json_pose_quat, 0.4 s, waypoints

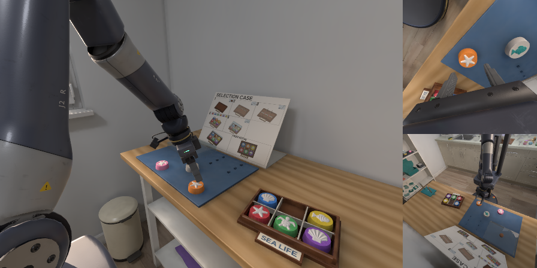R 464 137 76, 27 -15 -95, 46 89 -1, 66. Base. Camera 142 -275 388, 61 72 -33, 75 -66 -3
{"arm": {"position": [0.464, 0.137, 0.076], "rotation": [0.152, 0.234, 0.960, -0.040], "gripper": 0.066}, "base": [0.000, 0.000, 0.000]}

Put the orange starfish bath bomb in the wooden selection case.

{"arm": {"position": [0.464, 0.136, 0.067], "rotation": [0.153, 0.234, 0.959, -0.036], "gripper": 0.063}}
